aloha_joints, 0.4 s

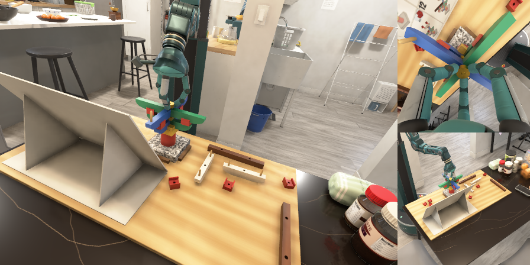R joints 6 18 84 -8 -63 -167, 544 -63 186, -1 0 -100, -95 31 1, 20, tips 0 -20 151, 16 9 151, -15 9 151. Torso joints 831. Base. Camera 1105 -48 444, -83 13 -54, 8 99 12
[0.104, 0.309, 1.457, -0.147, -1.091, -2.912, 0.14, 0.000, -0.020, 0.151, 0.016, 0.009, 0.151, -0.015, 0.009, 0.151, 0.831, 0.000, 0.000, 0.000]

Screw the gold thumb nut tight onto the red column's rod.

[0.017, 0.377, 1.351, -0.534, -1.282, -2.242, 0.04, 0.000, -0.001, 0.141, -0.008, -0.005, 0.135, 0.008, -0.005, 0.135, 0.831, 0.000, 0.000, 0.000]
